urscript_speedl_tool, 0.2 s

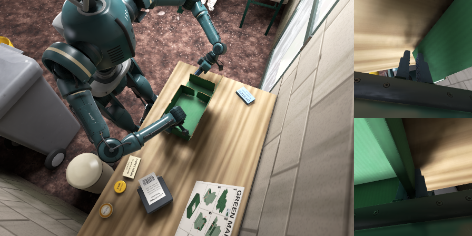R -59 948 416, -29 94 15, -45 0 -89, 9. L 101 942 729, -59 76 -27, -17 -45 -88, 13. Base. Camera 1783, 0 90 44, 100 0 0

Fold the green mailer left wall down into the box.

speedl(in_tool([0.000, 0.000, 0.000, 0.00, 0.00, 0.00]), a=5) # right
rq_move(246) # right
speedl(in_tool([-0.043, 0.089, -0.043, 0.26, -0.01, -0.01]), a=5) # left
rq_move(208) # left
set_base([0.000, 0.000, 0.00])
